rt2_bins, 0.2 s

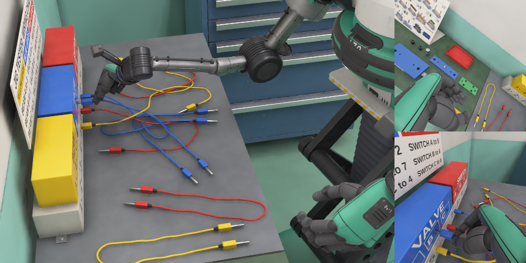R 580 -431 115, 55 -15 -82, -27 -96 0, 0, tips 15 38 125, 16 54 126, 6 44 74, -10 40 66, -22 39 59. L 421 304 318, 14 -81 -57, -81 -42 40, 25, tips 15 -26 124, 21 -67 126, 4 -67 125, -12 -68 122, -27 -69 109. Base. Camera 804 769 939, -30 -72 -62, -91 41 -3

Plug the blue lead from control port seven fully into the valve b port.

0 131 127 128 128 128 128 255 129 132 127 129 124 127 128 128 126 128 128 125 129 129 126 128 128 128 128 128 128 187 128 128 128 128 128 128 128 128 128 128 128 128 128 128 128 128 128 128
